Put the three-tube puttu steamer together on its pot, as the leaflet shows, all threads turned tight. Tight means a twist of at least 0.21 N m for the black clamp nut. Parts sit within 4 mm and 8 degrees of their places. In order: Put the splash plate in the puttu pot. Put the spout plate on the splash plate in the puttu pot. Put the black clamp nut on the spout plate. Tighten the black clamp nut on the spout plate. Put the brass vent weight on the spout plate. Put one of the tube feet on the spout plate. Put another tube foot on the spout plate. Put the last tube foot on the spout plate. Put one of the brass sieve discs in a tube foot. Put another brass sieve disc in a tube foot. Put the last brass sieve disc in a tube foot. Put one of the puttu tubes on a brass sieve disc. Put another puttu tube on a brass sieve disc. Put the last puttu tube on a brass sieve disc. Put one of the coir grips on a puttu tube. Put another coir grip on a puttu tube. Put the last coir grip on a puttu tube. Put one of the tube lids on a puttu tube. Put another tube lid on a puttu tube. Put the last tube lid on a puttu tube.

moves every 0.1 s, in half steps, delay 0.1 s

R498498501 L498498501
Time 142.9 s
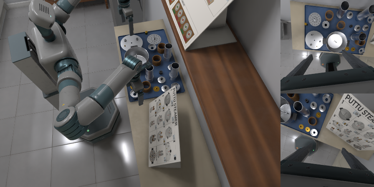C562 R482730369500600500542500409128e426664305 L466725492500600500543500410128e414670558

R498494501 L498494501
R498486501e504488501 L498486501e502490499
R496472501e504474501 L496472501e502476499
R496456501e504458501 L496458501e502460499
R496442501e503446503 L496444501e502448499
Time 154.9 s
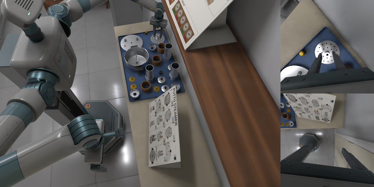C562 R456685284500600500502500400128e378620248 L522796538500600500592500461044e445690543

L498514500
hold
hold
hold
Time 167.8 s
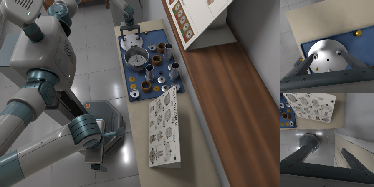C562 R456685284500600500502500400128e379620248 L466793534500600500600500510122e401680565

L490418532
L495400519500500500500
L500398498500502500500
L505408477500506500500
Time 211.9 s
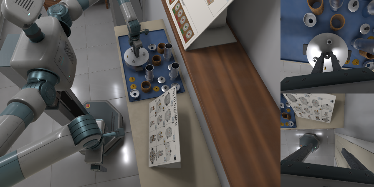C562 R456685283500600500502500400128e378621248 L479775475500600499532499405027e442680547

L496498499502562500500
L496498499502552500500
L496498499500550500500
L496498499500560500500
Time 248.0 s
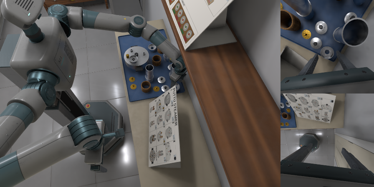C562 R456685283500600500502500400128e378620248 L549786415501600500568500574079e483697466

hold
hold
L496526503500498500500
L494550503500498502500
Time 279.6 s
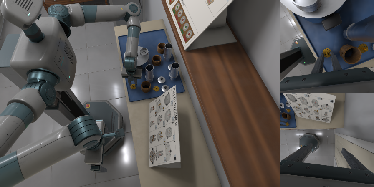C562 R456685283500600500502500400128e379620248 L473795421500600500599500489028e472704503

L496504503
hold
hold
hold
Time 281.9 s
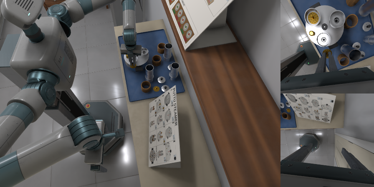C562 R456685283500600500502500400128e378621248 L474761449500600499599500489011e457677533

L499484577
L500506555502500500500
L501520534
L500524516
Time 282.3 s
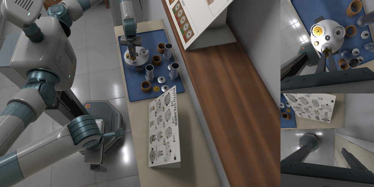C562 R456685283500600500502500400128e379621248 L474758460500600499599500489011e450676541

L499520506
L498512502
hold
hold
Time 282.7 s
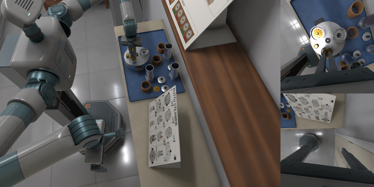C562 R456685283500600500502500400128e379620248 L474762461500600500599500489011e450678541

hold
hold
L496502503
L496506503
L496510503
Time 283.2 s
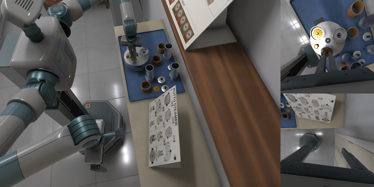C562 R456685283500600500502500400128e379620248 L474762461500600500599500489011e449678541

L496512503
L498512500
L498512500
L498512500
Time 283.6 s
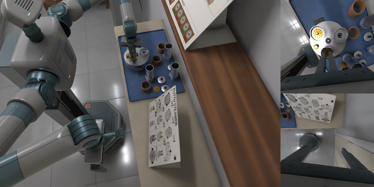C562 R456685283500600500502500400128e379620248 L474764461500600500599500489011e449679541

L498514502e503502495
L498514502
L498512502
L496508501
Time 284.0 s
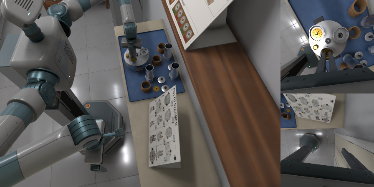C562 R456685283500600500502500400128e379620248 L474767461500600500599500489011e450680540

hold
hold
L498500500
hold
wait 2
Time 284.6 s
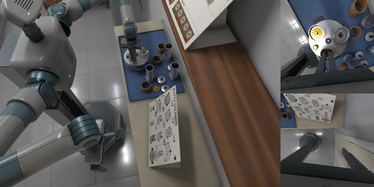C562 R456685283500600500502500400128e379620248 L474767461500600500599500489011e450680540

hold
hold
hold
L498500500500500500517
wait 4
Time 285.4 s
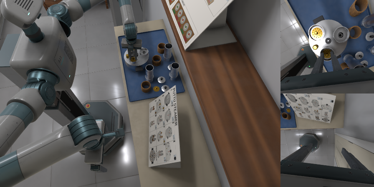C562 R456685283500600500502500400128e379620248 L474767461500600500599500489028e450680540

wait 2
L500478500
L499458496
L500450484
L501460464500502498500
L507486434500506498500
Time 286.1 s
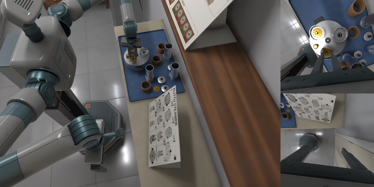C562 R456685283500600500502500400128e379620248 L474762460500600500599500489028e451677539

L515512407500508500500e575512418
L526532387500510500500e586524399
L537540379500510500500e587524388
L552542381498512500500
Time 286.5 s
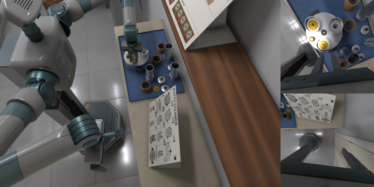C562 R456685283500600500502500400128e379620248 L476763448500600500599500485028e460679530

L563542388498512500500
L578542398498512498500
L592542410500512498500
L604542422500512498500
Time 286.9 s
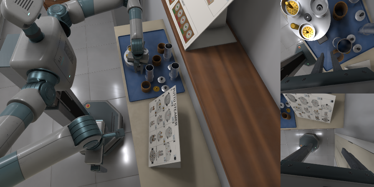C562 R456685283500600500502500400128e379620248 L487770428500600500598500478028e474685508

L610542436500512498500
L610538452498512498500
L602538465498510498500
L584542480498508498500
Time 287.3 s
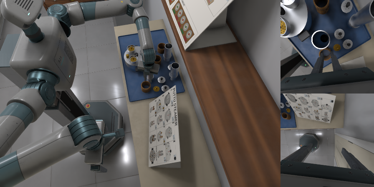C562 R456685283500600500502500400128e378620248 L504777418499600500596501472028e479689495

L563546489
L540546496499504496500
L520542499
L508532501
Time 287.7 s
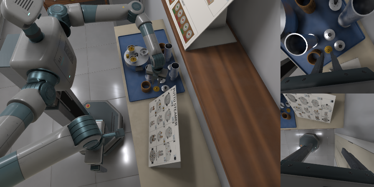C562 R456685283500600500502500400128e378620248 L514785416499600500595501469028e480693490

L502522502
L501512504
hold
hold
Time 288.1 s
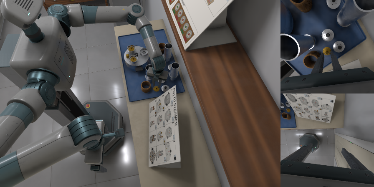C562 R456685283500600500502500400128e378620248 L515788416500600500595500469028e479695489

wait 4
L496498503
hold
hold
hold
L498518502
L497536505
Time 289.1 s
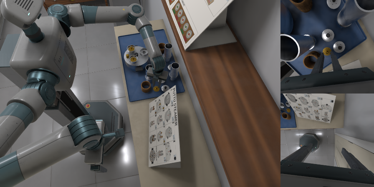C562 R456685283500600500502500400128e378620248 L515788416500600500595500469028e479695489

L496546503
L496540503
L498526502500500500500
L498512502
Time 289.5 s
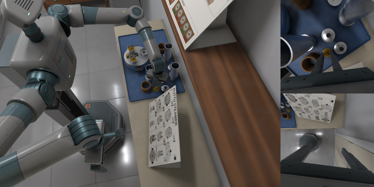C562 R456685283500600500502500400128e378620248 L515794416500600500595500469028e479699488

hold
hold
hold
L498498500500500500472
hold
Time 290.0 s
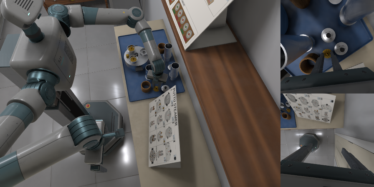C562 R456685283500600500502500400128e378620248 L515796416500600500595500469028e479700488

hold
hold
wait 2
L499476504
L499450506498500500500
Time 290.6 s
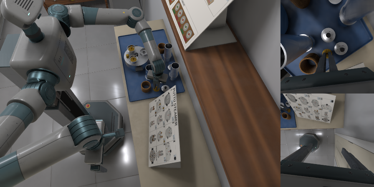C562 R456685283500600500502500400128e378620248 L515796416500600500595500469011e479700488

L503418518498502500500e506446525
L507396533498504500500
L511382551500506500500
L513374565500508500500
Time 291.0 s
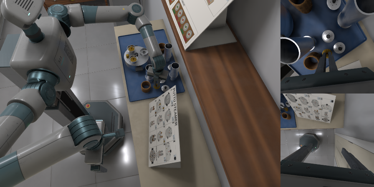C562 R456685283500600500502500400128e378620248 L516784419500600499595499468011e479690494

L513370575500508502500
L509372577500508502500
L505390580500510502500
L500416585500510500500
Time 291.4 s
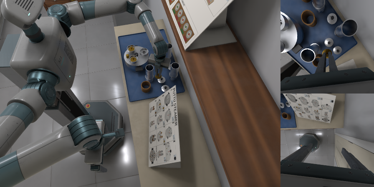C562 R456685283500600500502500400128e378620248 L518765430500600499593500464011e476679504

L492446600500514500500
L483470620500516500500
L467486632500518500500
L451492638500520500500e431488607
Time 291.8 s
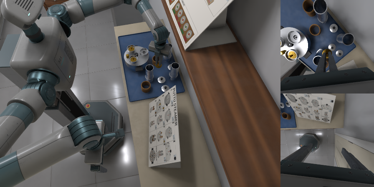C562 R456685283500600500502500400128e378620248 L517756442500600499591499458011e471675514

L432496633502520502500
L419496623502520502500
L412496608500518502500
L412498591500516502500
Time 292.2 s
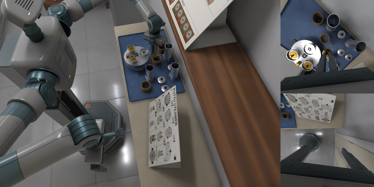C562 R456685283500600500502500400128e378620248 L507755465500600500585500447011e455674535

L423506572500512502500
L435518552500508502500
L454526533500506500500
L472532518
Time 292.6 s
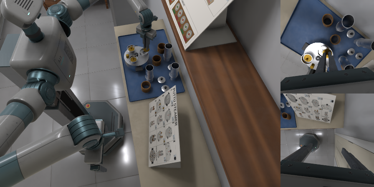C562 R456685283500600500502500400128e379620248 L495757476500600499581500442011e445675545

L485528508
L492522503
L496512503
hold
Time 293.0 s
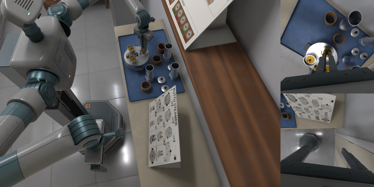C562 R456685283500600500502500400128e379620248 L493761478500600499581500441011e444676546

hold
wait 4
L498500498
hold
hold
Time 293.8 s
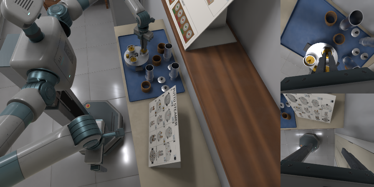C562 R456685283500600500502500400128e379620248 L493762478500600499581500441011e444677546

hold
L498498500
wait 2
L498500500
L498504500502500500500
L498508500
L498512500
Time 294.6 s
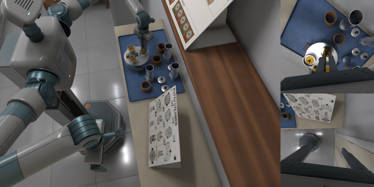C562 R456685283500600500502500400128e379620248 L493762477500600500581500441011e444677545

L498512500
L498512500
L498510502
L498510502
